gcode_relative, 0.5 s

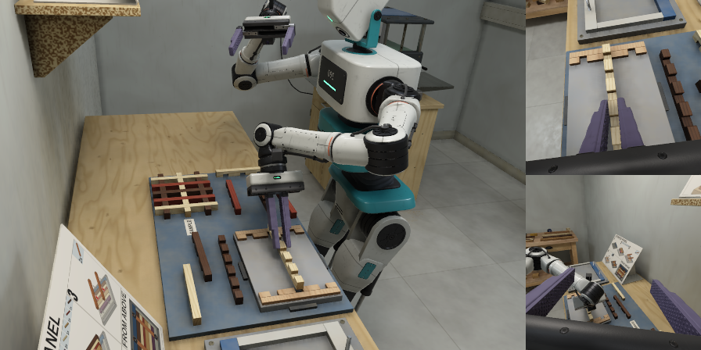R 395 86 435, 38 89 -23, 90 -42 -13, 128. L 395 426 64, -1 61 -79, 100 2 0, 15. Base. Camera 686 1284 706, -23 -86 -46, -97 23 6

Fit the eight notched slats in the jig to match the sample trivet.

T2 G91 G1 X-1.5 Y0.2 Z-5.6 A0.1 B0.1 C0.2 S0.2
